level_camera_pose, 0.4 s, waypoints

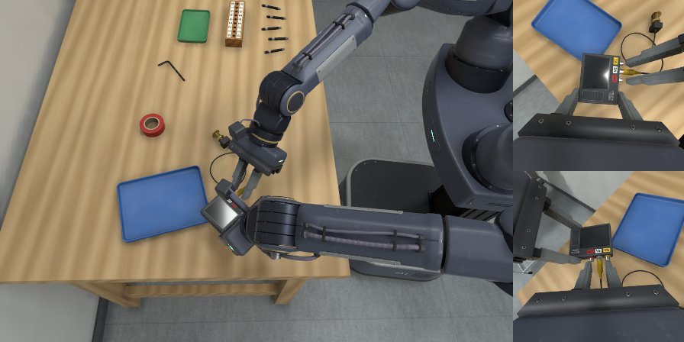R -16 688 316, -35 76 -55, -73 14 66, 24. L -21 693 238, -30 90 31, 70 -1 71, 69. Camera 775, 2 89 46, 100 -3 0
R496672329465576445427514566024 L495673309470590531570499571069

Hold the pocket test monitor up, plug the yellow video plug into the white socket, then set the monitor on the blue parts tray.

R509659347 L495673310470590531570499571060
